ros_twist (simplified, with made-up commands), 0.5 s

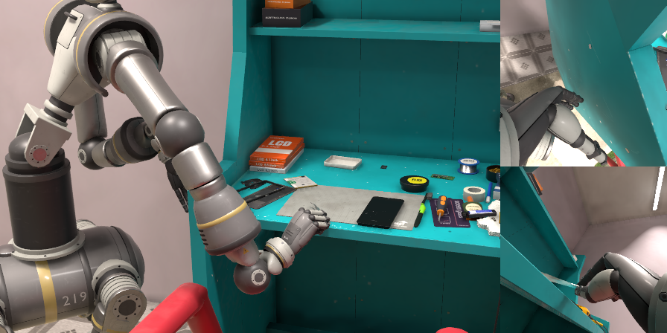R 507 -600 771, 96 18 -20, 22 -6 97, 0, tips 12 34 104, 14 42 105, 5 37 56, -8 34 51, -18 33 45. L 356 -233 726, -15 -90 -41, -48 -30 83, 81, tips 13 10 103, 18 -89 104, 3 -89 105, -11 -90 102, -24 -88 86. Camera -230 -1834 1407, 39 86 -34, 90 -43 -3

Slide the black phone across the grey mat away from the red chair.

right_twist: {linear: {x: 0.018, y: 0.017, z: 0.030}, angular: {x: -0.03, y: 0.52, z: 0.22}}
right_gripper: {position: 0.000}
right_thumb: {thumb_x: 0.002, thumb_y: -0.002, thumb_z: 0.000}
right_index: {index_x: 0.000, index_y: 0.000, index_z: 0.000}
right_middle: {middle_x: 0.000, middle_y: 0.002, middle_z: -0.004}
right_ring: {ring_x: 0.000, ring_y: 0.002, ring_z: -0.006}
right_little: {little_x: -0.001, little_y: 0.002, little_z: -0.002}
left_twist: {linear: {x: 0.000, y: 0.000, z: 0.000}, angular: {x: 0.00, y: 0.00, z: 0.00}}
left_gripper: {position: 0.081}
left_thumb: {thumb_x: 0.000, thumb_y: 0.000, thumb_z: 0.000}
left_index: {index_x: 0.000, index_y: 0.000, index_z: 0.000}
left_middle: {middle_x: 0.000, middle_y: 0.000, middle_z: 0.000}
left_ring: {ring_x: 0.000, ring_y: 0.000, ring_z: 0.000}
left_little: {little_x: 0.000, little_y: 0.000, little_z: 0.000}
